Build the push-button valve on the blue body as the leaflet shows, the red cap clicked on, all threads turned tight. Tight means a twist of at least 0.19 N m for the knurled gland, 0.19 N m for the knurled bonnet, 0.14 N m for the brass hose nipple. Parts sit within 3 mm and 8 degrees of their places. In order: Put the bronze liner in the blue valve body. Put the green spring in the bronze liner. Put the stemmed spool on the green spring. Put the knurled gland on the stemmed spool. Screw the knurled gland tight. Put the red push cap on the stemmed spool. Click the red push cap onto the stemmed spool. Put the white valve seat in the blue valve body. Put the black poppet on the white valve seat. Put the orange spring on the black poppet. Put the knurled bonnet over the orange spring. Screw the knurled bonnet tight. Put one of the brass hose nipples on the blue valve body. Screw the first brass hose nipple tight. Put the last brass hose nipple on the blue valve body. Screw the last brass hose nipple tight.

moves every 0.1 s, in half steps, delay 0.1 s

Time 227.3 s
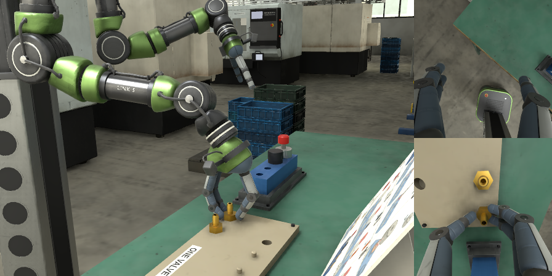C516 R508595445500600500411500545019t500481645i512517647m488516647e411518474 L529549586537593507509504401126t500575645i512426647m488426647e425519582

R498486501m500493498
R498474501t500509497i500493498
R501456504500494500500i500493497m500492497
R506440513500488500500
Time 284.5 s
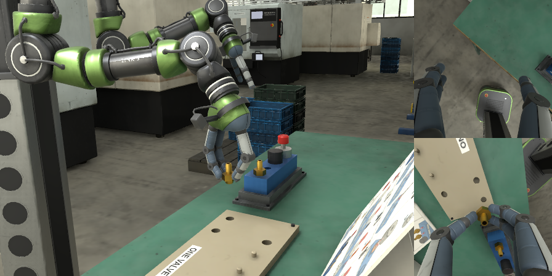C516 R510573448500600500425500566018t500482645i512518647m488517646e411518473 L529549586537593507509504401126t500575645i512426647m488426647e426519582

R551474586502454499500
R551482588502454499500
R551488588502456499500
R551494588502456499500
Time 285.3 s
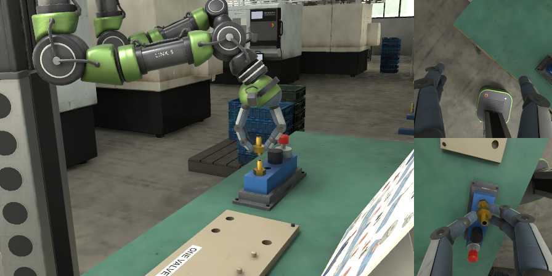C516 R529571479499600500402499517018t500482645i512518647m488517646e426519471 L529549586537593507509504401126t500575645i512426647m488426647e425519582

R527526548502472499500
R514526529502480499500
R508522516501486497500
R502518506
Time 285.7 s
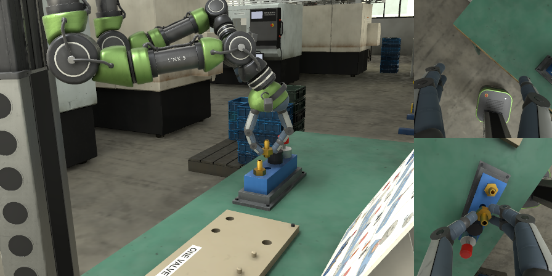C516 R532575485499600500400499504018t500482645i512518647m488517646e430519472 L529549586537593507509504401126t500575645i512426647m488426647e425519582

R499514503500494500500
R497510499
R498508501
hold
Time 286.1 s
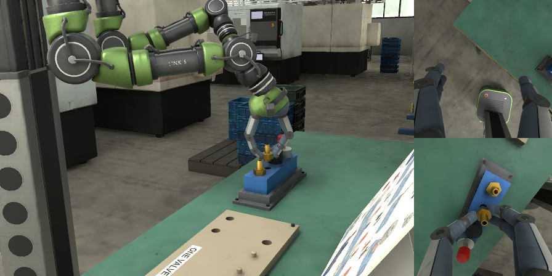C516 R533578486499600500400499500018t500482645i512518647m488517646e430519472 L529549586537593507509504401126t500575645i512426647m488426647e425519582

hold
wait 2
R498502501498502501500
R500506500497502503500
R500510500
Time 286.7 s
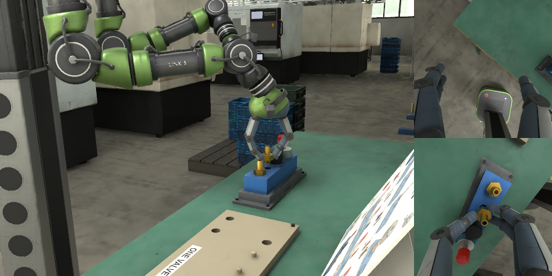C516 R533578486499600499400499501018t500482645i512518647m488517646e431519472 L529549586537593507509504401126t500575645i512426647m488426647e425519582

R500512500
R500512500
R498512501
R497510499500500500500
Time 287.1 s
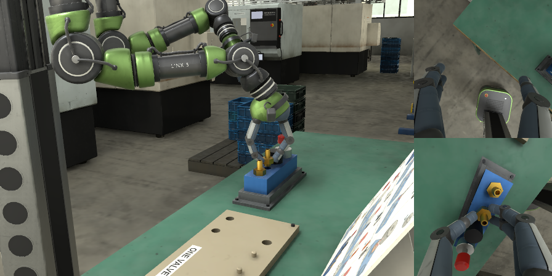C516 R533581486498600498400498501018t500482645i512518647m488517646e432519472 L529549586537593507509504401126t500575645i512426647m488426647e425519582

R497510499
R497508499
hold
hold
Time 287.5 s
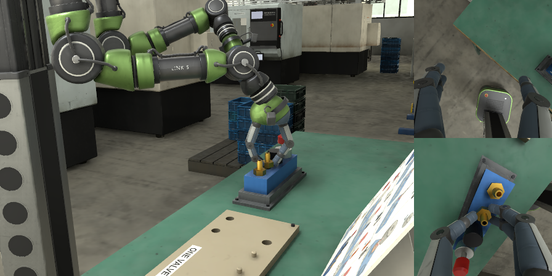C516 R533583486498600498400498501018t500482645i512518647m488517646e432519472 L529549586537593507509504401126t500575645i512426647m488426647e425519582

R497500499500512500500
R499500498501524497500
R499500498501534497500
R499500498501538496500i500490496
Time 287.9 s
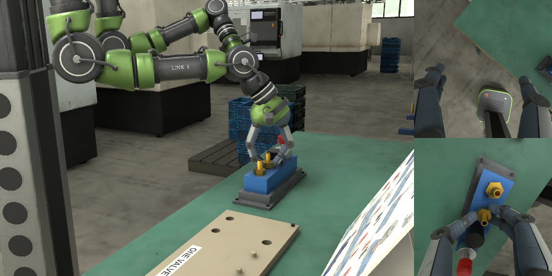C516 R533583486498600499400498509018t500482645i512518647m488517646e432519472 L529549586537593507509504401126t500575645i512426647m488426647e425519582

R499500498501540496500
R499500498501544496500
R497500499501566497500
R497500497502592499500
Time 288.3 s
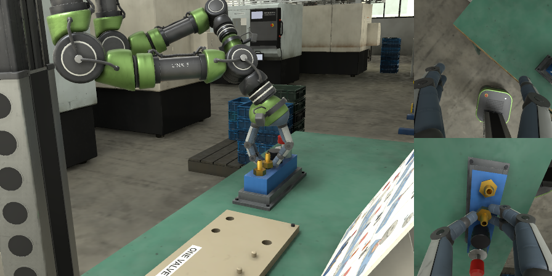C516 R533583486500600500406500534018t500482645i512518646m488517646e432519473 L529549586537593507509504401126t500575645i512426647m488426647e425519582

R497500497500612500500
R497500497500614500500
R499498496498580501500
R499498498498542501500
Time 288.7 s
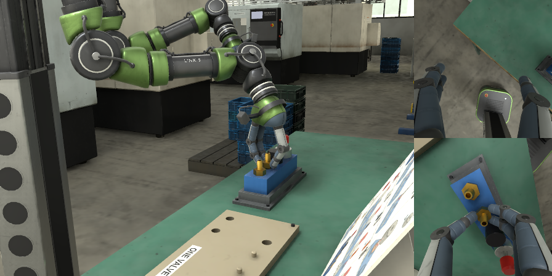C516 R533583486500600501449500586018t500482645i512518646m488517646e441517476 L529549586537593507509504401126t500575645i512426647m488426647e425519582

hold
hold
hold
R499498498502494499500t500506498i500492498m500495499
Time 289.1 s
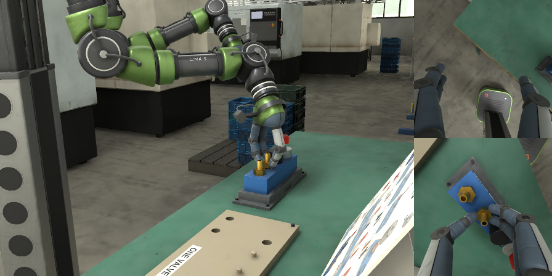C516 R533583486500600500454500589018t500483645i512518646m488517646e442517477 L529549586537593507509504401126t500575645i512426647m488426647e425519582

R499498498502486499500t500502499i500497499m500498499
R499498498502454499500t500499500i500501500m500501500
R500500500500420500500t500498500i500502500m500502500
R498500501499394498500t500497500i500503500m500503500
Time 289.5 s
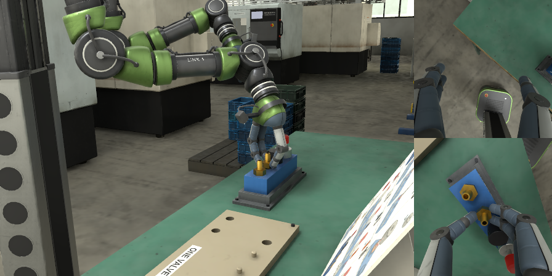C516 R533583486499600500436499577021t500481645i512520647m488519646e439518475 L529549586537593507509504401126t500575645i512426647m488426647e425519582

R498500501499384498500t500496500i500503500m500504500
R497498499501382497500
R500496500501390497500i500501500
R503496501501424497500
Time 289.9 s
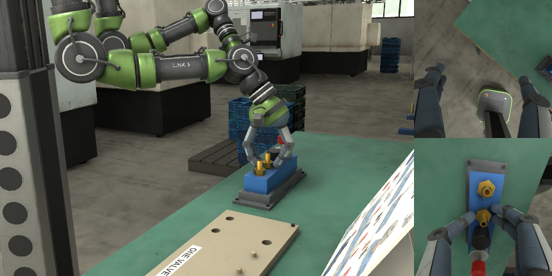C516 R533583486499600500402499518028t500477645i512523647m488522646e431519472 L529549586537593507509504401126t500575645i512426647m488426647e425519582

hold
R500498500501488497500t500499500
hold
Rm500501500
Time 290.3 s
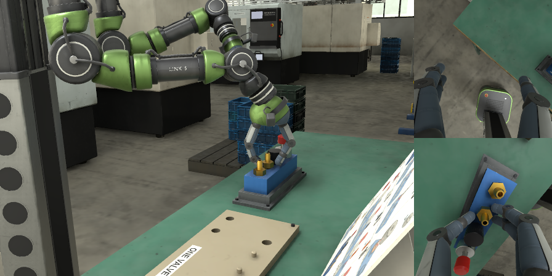C516 R533582486501600500400501501029t500477645i512523647m488523646e430519472 L529549586537593507509504401126t500575645i512426647m488426647e425519582

Rt500503500i500496500m500496500
R497500499t500504500i500495500
R496502499500502500500m500495500
R497500499500504500500t500503499i500497499
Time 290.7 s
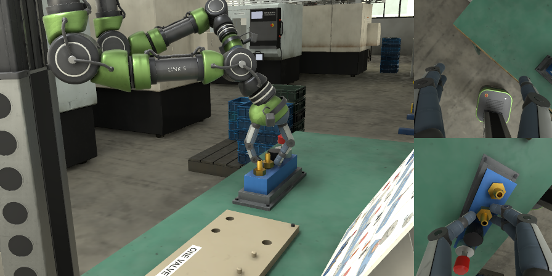C516 R533583486501600501400501501023t500480645i512519647m488519646e430519472 L529549586537593507509504401126t500575645i512426647m488426647e425519582

R497500499498512501500t500511496i500491497m500492497
R497500499499544503500t500514494i500489496m500489496
R497500499501578502500t500510496i500492497m500492497
R497498497500604500500t500511497i500492498
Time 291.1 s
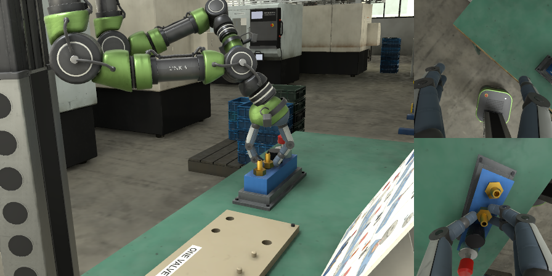C516 R533583486499600500403499523018t500482644i512517646m488517646e432519472 L529549586537593507509504401126t500575645i512426647m488426647e425519582

R497498497499614498500t500513496i500490497m500491497
R497498497497616499500t500515494i500489496m500490496
R497498497499610498500t500515494
R497498499500578500500t500513495i500489496m500490497
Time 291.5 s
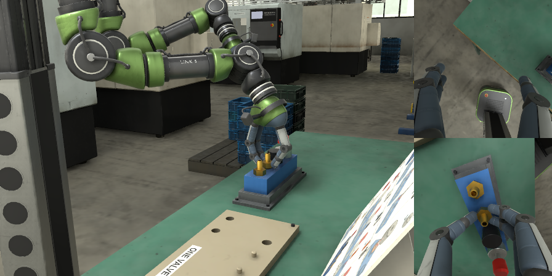C516 R533583486500600500439500579017t500482644i512517646m488517646e439518475 L529549586537593507509504401126t500575645i512426647m488426647e425519582

R497498499500540500500
hold
hold
hold
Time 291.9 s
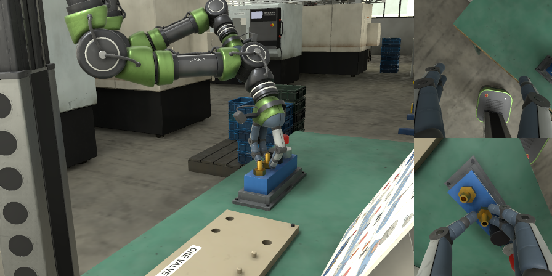C516 R533583486500600500454500589018t500482644i512517646m488517646e442517476 L529549586537593507509504401126t500575645i512426647m488426647e425519582

R497498499500496500500t500509497i500492498m500493498
R497500499500488500500t500503499i500497499m500497499
R498500501500456500500t500499500i500501500m500501500
R498500501500420500500t500498500i500502500m500502500
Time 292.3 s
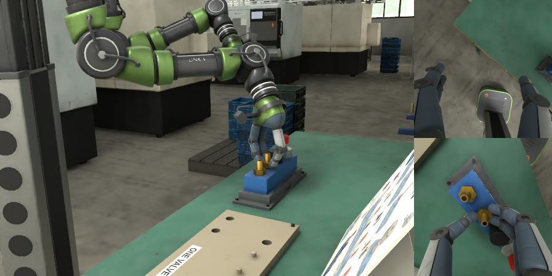C516 R533583486500600500446500584019t500481644i512518646m488517646e441517476 L529549586537593507509504401126t500575645i512426647m488426647e425519582

R498500501500394500500t500497500i500503500m500504500
R498500501499386498500
R500498500501384497500t500498500
R500498500501392497500t500499500i500502500m500502500
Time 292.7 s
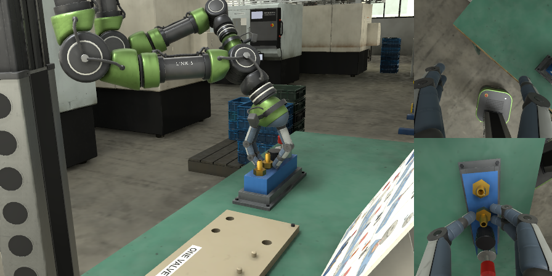C516 R533583486499600500406499534026t500478644i512521646m488521646e433519473 L529549586537593507509504401126t500575645i512426647m488426647e425519582

R502498499501424496500
hold
R500498500499488498500
R497498499t500499500
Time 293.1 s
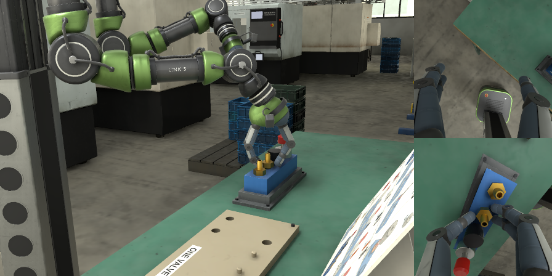C516 R533583486501600500400501501027t500478644i512522646m488522646e430519472 L529549586537593507509504401126t500575645i512426647m488426647e425519582

Rt500498501i500501500m500501500
hold
Rt500502501i500496500m500497500
Rt500504500
R498500501500502500500m500496500
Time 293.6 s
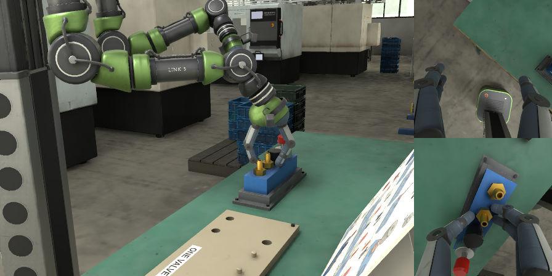C516 R533583486500600500400500501026t500478645i512521646m488521646e430519472 L529549586537593507509504401126t500575645i512426647m488426647e425519582

R498500501500504500500t500503499m500498500
R498498501500512500500t500511496i500492497m500492498
R497498499500542500500t500519492i500486495m500486495
R495498498500578500500i500486495
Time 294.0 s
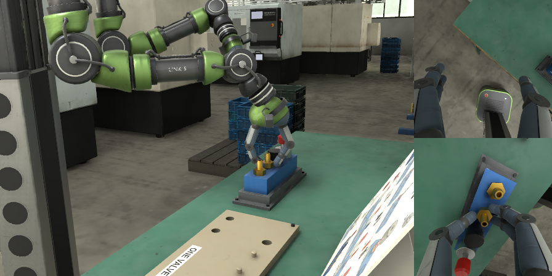C516 R533583486500600500400500510018t500482644i512517646m488517646e431519472 L529549586537593507509504401126t500575645i512426647m488426647e425519582

R497498497500604500500i500488496m500489496
R497498497500614500500t500516494i500489496m500490497
R495498498500616500500t500515494m500491497
R495498498499610498500t500514495i500490497
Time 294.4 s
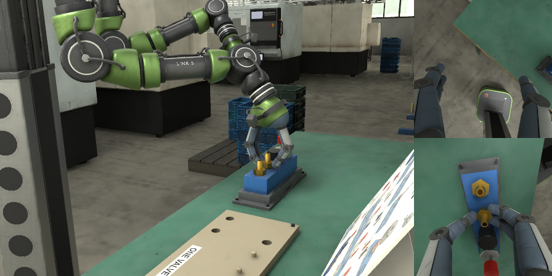C516 R533583486500600501426499568018t500482644i512517646m488517646e437518474 L529549586537593507509504401126t500575645i512426647m488426647e425519582

R497496497497578499500m500492497
R497496499498540501500t500513495i500491497
Rt500512496
hold
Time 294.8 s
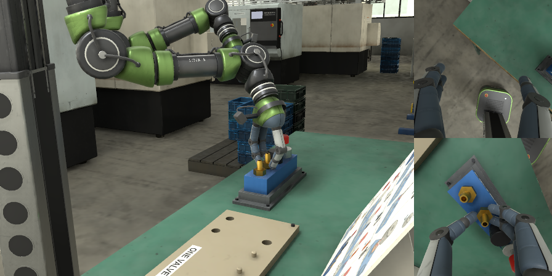C516 R533583486500600500454500589018t500482644i512517646m488517646e442517476 L529549586537593507509504401126t500575645i512426647m488426647e425519582

Rt500511496
Rt500509497i500493498m500494498
R497498499500496500500t500503499i500498499m500498499
R497498499500488500500t500499500i500501500m500501500
R498500501500456500500t500498500i500502500m500502500
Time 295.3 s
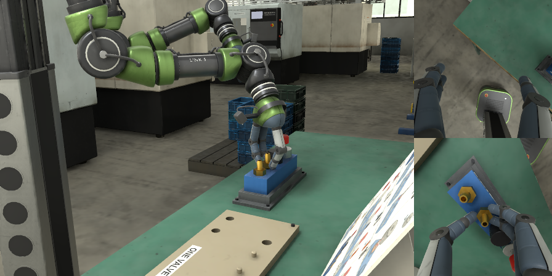C516 R533583486500600500454500589019t500482644i512518646m488518646e442517476 L529549586537593507509504401126t500575645i512426647m488426647e425519582

R498500501500420500500t500497500i500503500m500503500
R498500501502394499500
R500498500501386497500m500502500
R500498500501384497500i500502500
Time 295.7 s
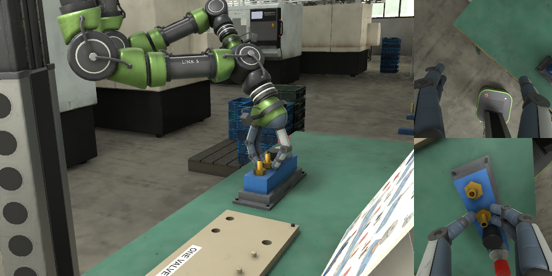C516 R533583486499600500418499557025t500479645i512521646m488521646e434518474 L529549586537593507509504401126t500575645i512426647m488426647e425519582

R500498500501392496500t500498500m500502500
R502498499501424496500
Ri500501500
R499498498499488498500
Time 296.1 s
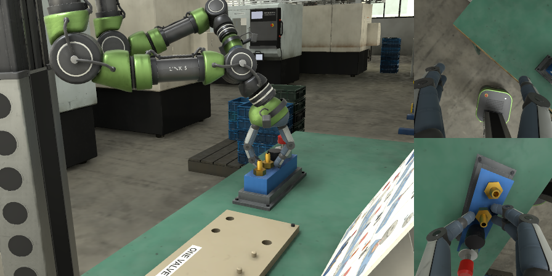C516 R533583486500600500400500506028t500477645i512522646m488522646e430519472 L529549586537593507509504401126t500575645i512426647m488426647e425519582

Rt500499501m500501501
Ri500501500
Rt500502501i500496501m500497501
R496498501t500504500i500496500m500495500
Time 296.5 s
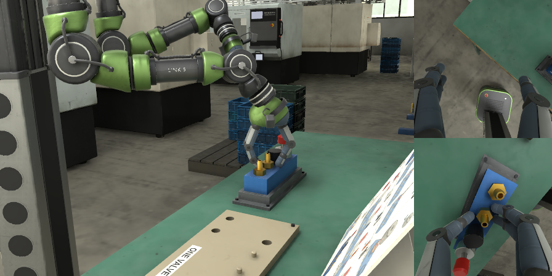C516 R533583486501600500400501501030t500476646i512523646m488523647e430519472 L529549586537593507509504401126t500575645i512426647m488426647e425519582

R496498501501502502500t500505500i500495500
R496498501501504502500t500508497i500494498m500494498
R498498501500512500500t500501500i500499500m500499500
R497500499500544500500t500501500
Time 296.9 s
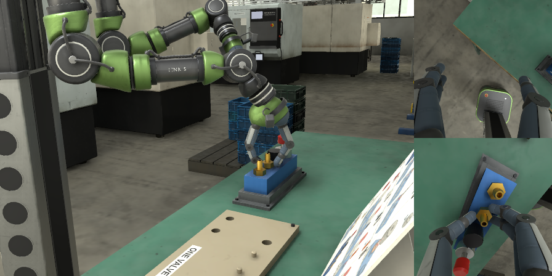C516 R533583486500600500400500502020t500480645i512518646m488518646e430519472 L529549586537593507509504401126t500575645i512426647m488426647e425519582

R496498499500578500500t500502500i500498500m500499500
R497498497500604500500t500508497i500494498m500494498
R497498499500614500500t500502500i500499500m500499500
R499498498500616500500i500501500m500501500
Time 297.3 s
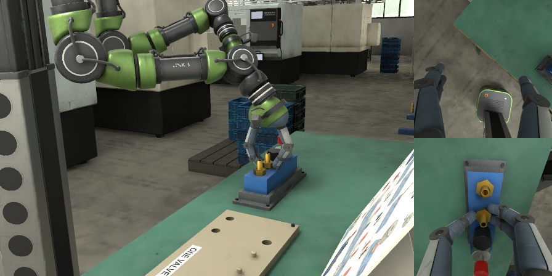C516 R533583486500600501411499546019t500481645i512516646m488518646e433519473 L529549586537593507509504401126t500575645i512426647m488426647e425519582

R499498498498598501500i500503501
R499498498497560499500
Ri500502501m500498500
R500498500500506500500m500497500
